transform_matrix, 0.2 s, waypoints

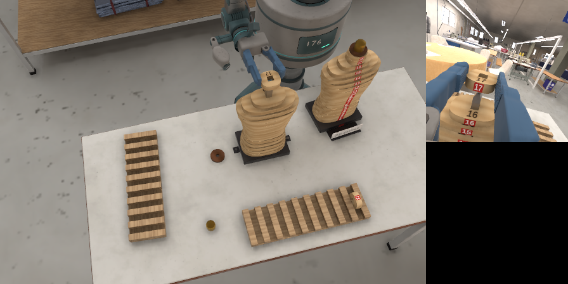R 398 -320 389, 100 -3 0, -3 -100 0, 54. Base. Camera 1026 -605 1283, -47 10 -88, 29 96 -5
matrix: 0.004 -0.031 1.000 0.398 -0.004 -1.000 -0.031 -0.320 1.000 -0.003 -0.005 0.389; gripper: 0.054
base: 0.000 0.000 0.000

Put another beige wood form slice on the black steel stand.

matrix: 0.005 -0.031 1.000 0.398 -0.004 -1.000 -0.031 -0.319 1.000 -0.004 -0.006 0.373; gripper: 0.045
